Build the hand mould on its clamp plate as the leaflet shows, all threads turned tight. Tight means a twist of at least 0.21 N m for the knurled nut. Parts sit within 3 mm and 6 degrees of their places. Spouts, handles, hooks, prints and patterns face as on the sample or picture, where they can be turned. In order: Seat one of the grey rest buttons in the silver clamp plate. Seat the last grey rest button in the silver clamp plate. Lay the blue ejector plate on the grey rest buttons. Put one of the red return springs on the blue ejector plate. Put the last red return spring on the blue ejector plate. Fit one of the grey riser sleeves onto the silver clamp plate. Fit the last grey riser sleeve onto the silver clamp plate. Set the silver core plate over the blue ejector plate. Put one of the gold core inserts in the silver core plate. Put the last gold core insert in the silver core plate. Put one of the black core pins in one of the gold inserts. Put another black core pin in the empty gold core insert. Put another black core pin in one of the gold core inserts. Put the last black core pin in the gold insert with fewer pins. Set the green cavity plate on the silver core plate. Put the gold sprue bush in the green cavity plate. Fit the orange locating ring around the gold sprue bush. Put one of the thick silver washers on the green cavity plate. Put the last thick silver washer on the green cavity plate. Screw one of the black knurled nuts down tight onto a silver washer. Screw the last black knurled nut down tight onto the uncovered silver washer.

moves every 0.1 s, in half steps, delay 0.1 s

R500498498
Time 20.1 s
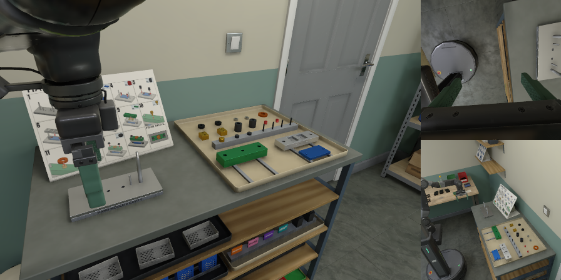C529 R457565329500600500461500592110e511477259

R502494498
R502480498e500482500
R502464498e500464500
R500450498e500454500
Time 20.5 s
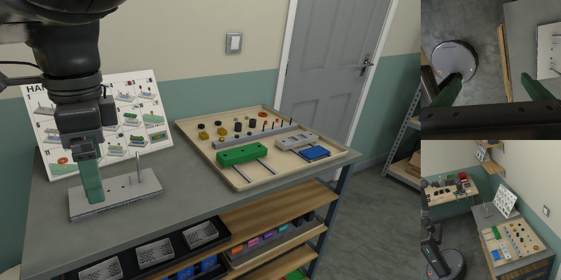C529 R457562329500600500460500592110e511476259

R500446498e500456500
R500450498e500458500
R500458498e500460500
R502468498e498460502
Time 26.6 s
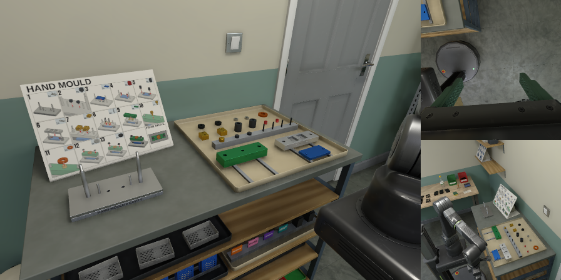C529 R688550443500600500589500546093e627459381

R388520514500500500466
R388522512
R388522512
R388522514
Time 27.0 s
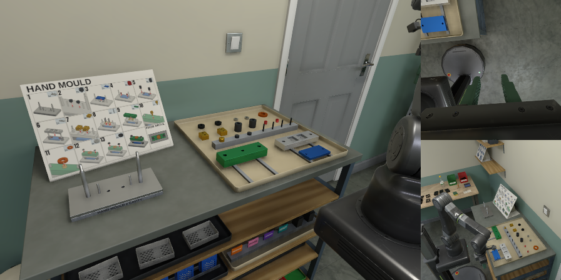C529 R665555446500600499589500546038e618457376

R388520514
R388522514
R388522514
R388520514
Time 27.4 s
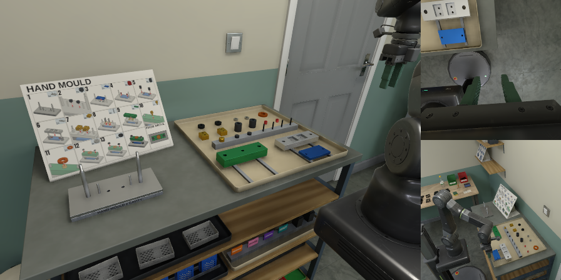C529 R641560449501600499589500546038e612456374

R388520514
R388522514
R388522514
R388522514
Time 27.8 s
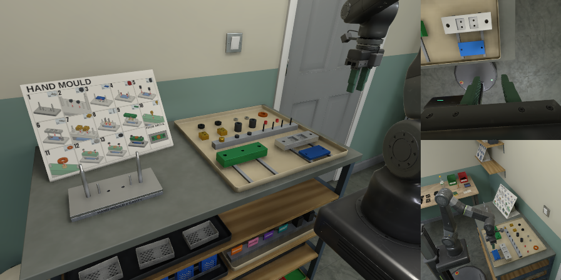C529 R618564452501600499589500546038e607456375

R388522514
R388522516
R388522516
R388522516
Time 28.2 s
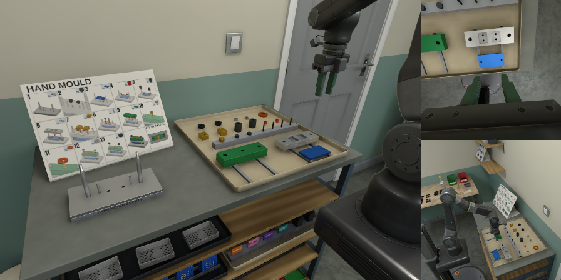C529 R594569455501600499589500546038e600457380

R388522514
R388520516
R388520514
R390522514
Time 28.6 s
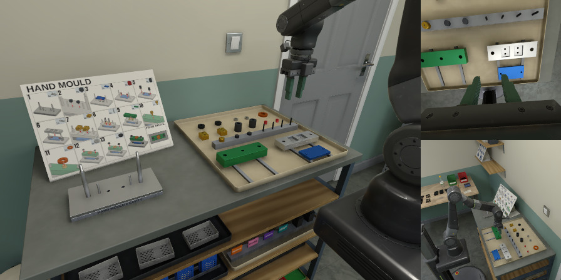C529 R570574458501600499589500546038e590460386

R390522514
R392522516
R398520514
R422514510
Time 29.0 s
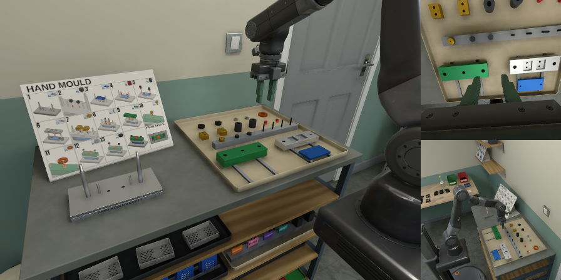C529 R547579461501600499589500546038e578466393

R450508504502498502500
R478504502
R496500500
hold
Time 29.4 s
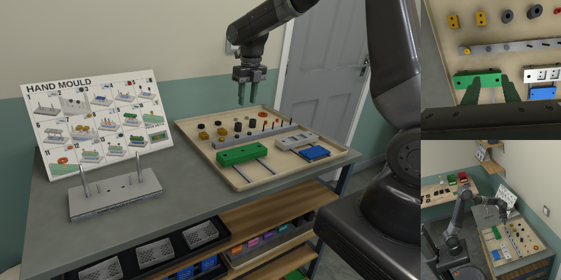C529 R534581463500600500588500547038e571470396

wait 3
R502498498
hold
hold
R498512504
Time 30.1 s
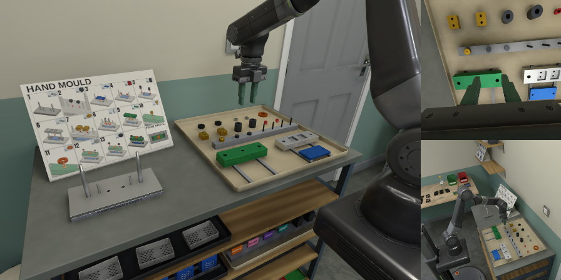C529 R535581463500600500588500547038e571469396

R492532512
R484562522
R480584528
R482598526
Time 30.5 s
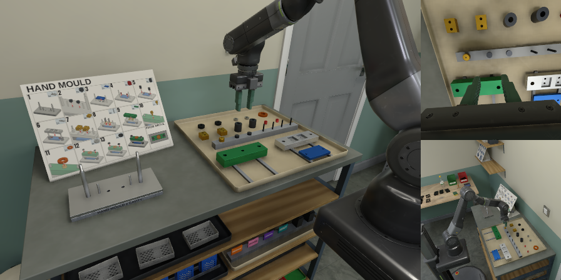C529 R532591466500600500588500547038e567473400

R488598518500502500500
R494576510
R498548502
R502522498
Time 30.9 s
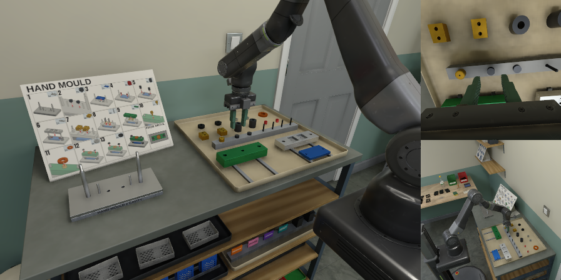C529 R529609470500600500589500546038e559484411

hold
hold
hold
hold
R500514500
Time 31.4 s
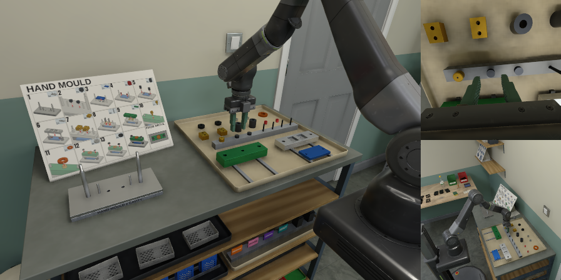C529 R530611470500600500589500546038e558486412

R500530502500498500500
R500538502
R502532500
R502518498
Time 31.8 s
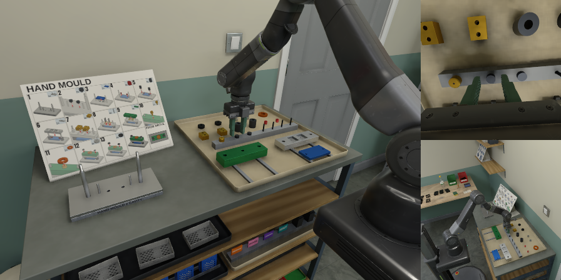C529 R529617470500600500588500547038e556489414

hold
hold
R500498498500500500462
hold
hold
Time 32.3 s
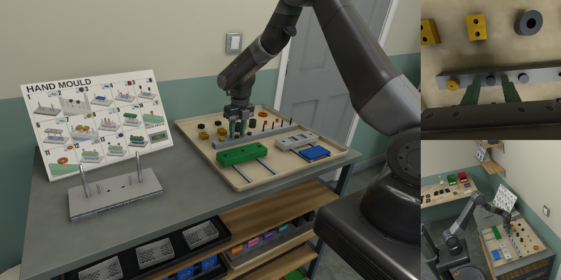C529 R529619470500600500588500547038e555490415

hold
hold
hold
hold
hold
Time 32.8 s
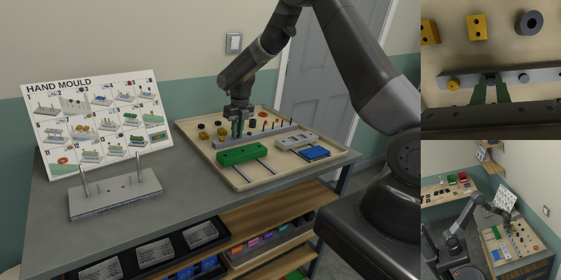C529 R529619470500600500588500547016e555490415

R502482498
R502462498
R496434492500498502500
R484416484500494502500
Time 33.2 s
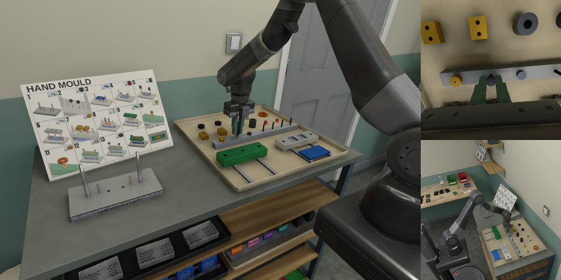C529 R529614470500600500588500547016e556488413

R462420466500486500500
R440440448500480498500
R424462434500476500500
R420476428500474500500
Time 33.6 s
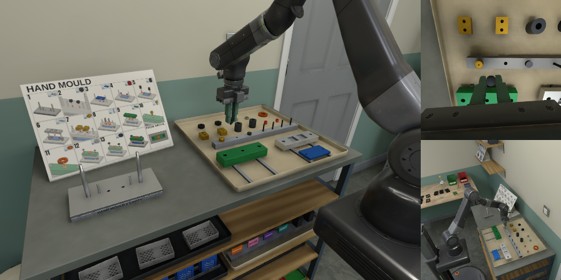C529 R520599462500600500582500557016e558480404

R420484428500472500500
R420484428500472500500
R420482428500472502500
R420482428500472502500
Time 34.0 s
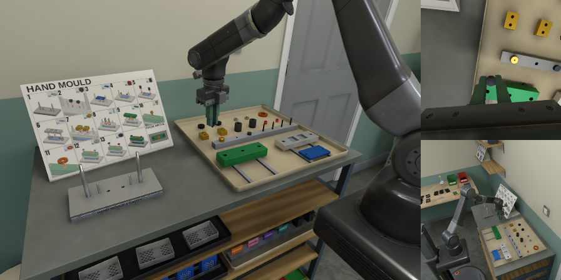C529 R502595447501600500569499572016e552479394

R420482428498472502500
R420482430498472500500
R420482430500472500500
R420484428500472502500
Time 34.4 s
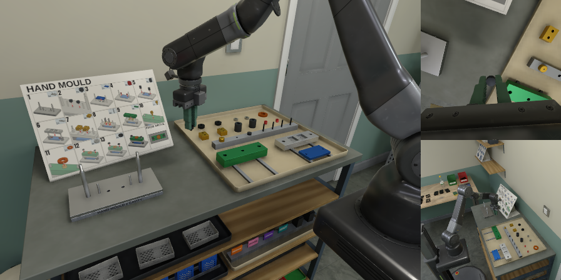C529 R484592432500600500553500585016e545480385

R422484428500472502500
R422482430500474500500
R422482430500474500500
R420482428500472502500
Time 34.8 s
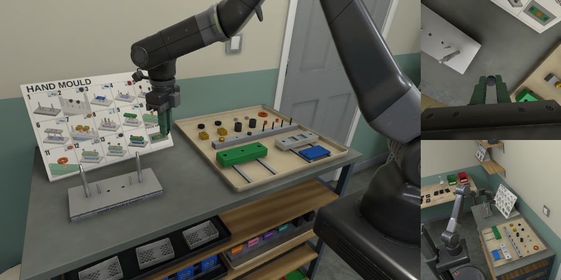C529 R467588417500600500535499594016e538483377

R420482428498472502500
R422484428498472500500
R422488430500472500500
R426498434500474502500
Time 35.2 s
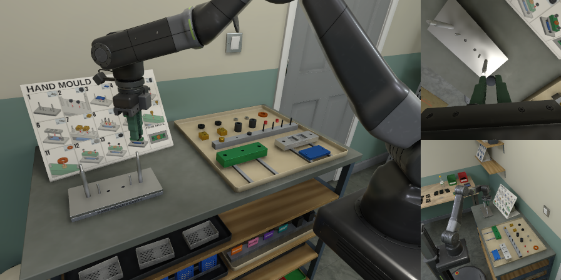C529 R450585402500600500515500599016e530489370

R448536454500482502500
R476578476
R494600492500496500500
R502596498
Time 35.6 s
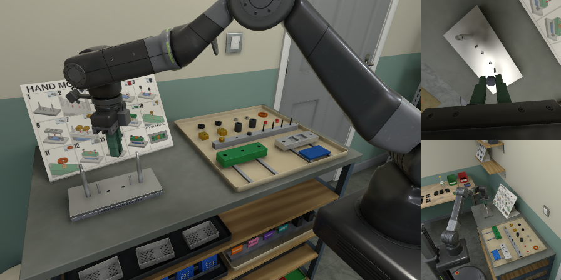C529 R440596393500600500504500600016e521499366

R502574500500500502500
R504548500
R504520500
hold
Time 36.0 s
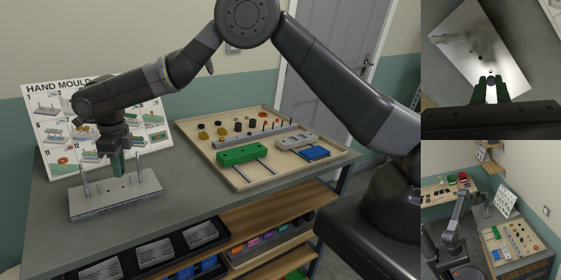C529 R440610393500600500503500600016e516506366

hold
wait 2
R502512498
R502526498500500498500
R502534498
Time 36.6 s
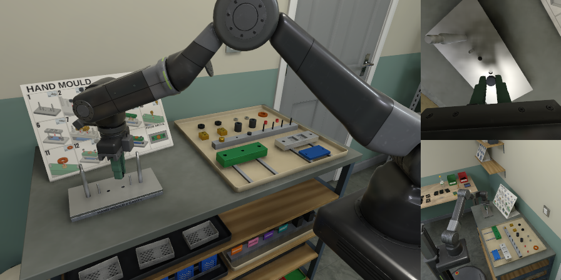C529 R440613393500600500503500600016e516506366

R502532498
R504528498
R504520498
hold
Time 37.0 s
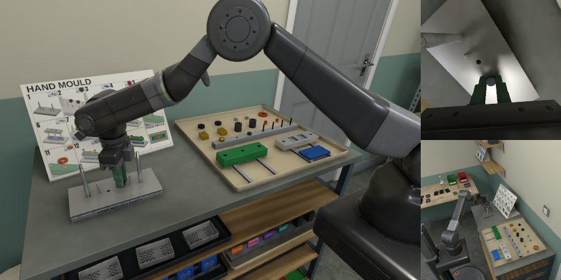C529 R440619393501600500503500600016e514511366

hold
R502504500500500500511
hold
hold
hold
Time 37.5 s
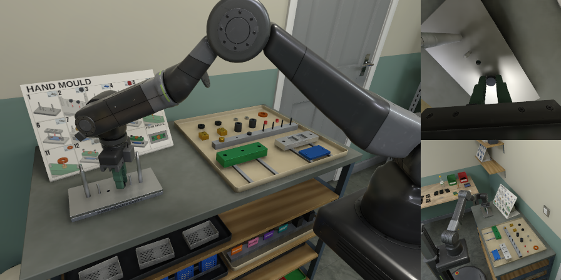C529 R440620393501600500503500600027e513511366

hold
hold
R504492500
R504484500
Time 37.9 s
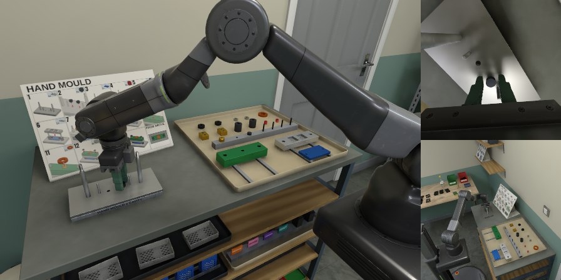C529 R440620393501600500503500600027e513512366

R504478500
R504476498
R502480498
hold
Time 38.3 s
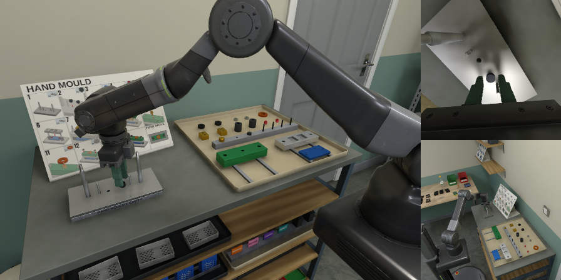C529 R440616393500600500503500600027e514509366

hold
hold
R504498500500500500473
hold
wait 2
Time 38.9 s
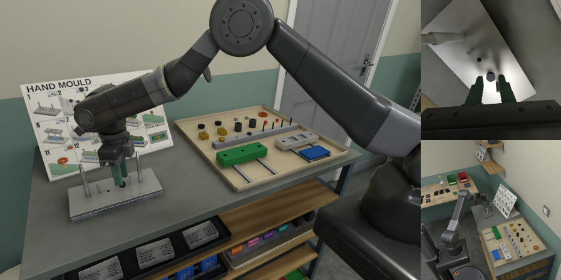C529 R440616393501600500503500600027e515509366

hold
hold
R502504498
R502512498
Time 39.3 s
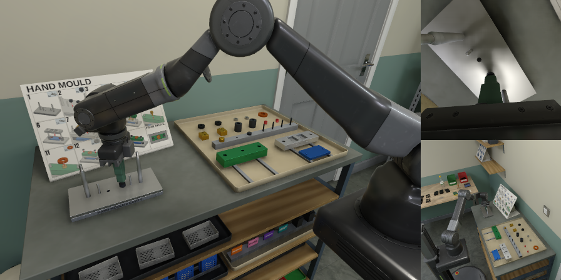C529 R440616393501600500503500600000e515509366

R502520500
R502522500
R502522500
R502530500
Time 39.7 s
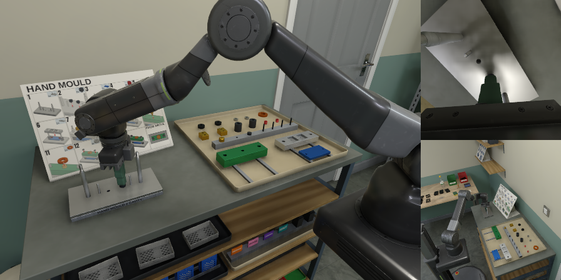C529 R440618393500600500503500600000e514510366

R502530500
hold
hold
R502512500
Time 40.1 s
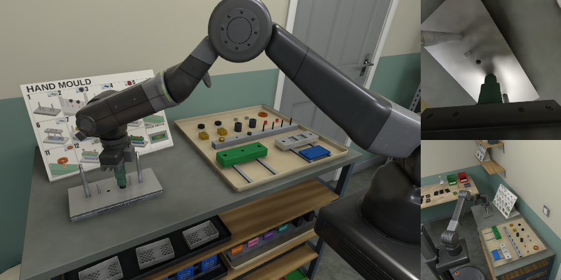C529 R440619393500600500503500600000e513511366

R502490500
R502450500
R504406500
R506384500
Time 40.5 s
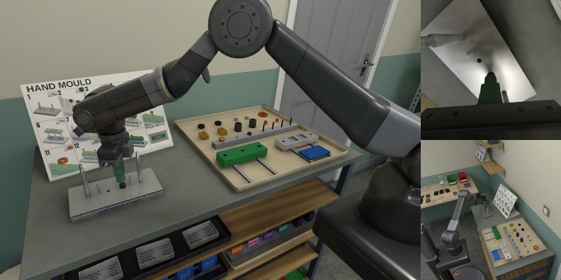C529 R440613393501600500503500600000e514509366

R508386502500502500500
R518396512500508500500
R534412526500514500538
R560450546500524500500
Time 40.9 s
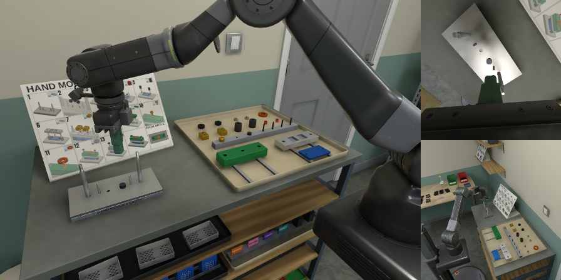C529 R442590395500600500507500600000e522498366

R580488562500534500500
R590508572500538500500
R590508572500540500500
R590508570500540500500
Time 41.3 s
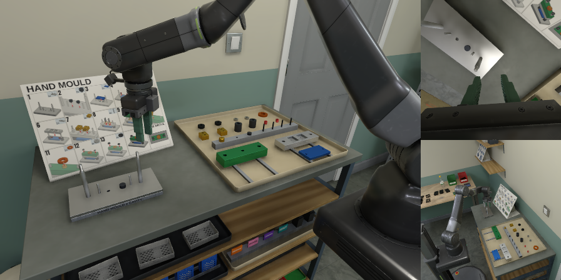C529 R458588408500600500531500595038e532487372

R590510570500538500500
R590510570500538498500
R590510572500538498500
R588510572502538500500
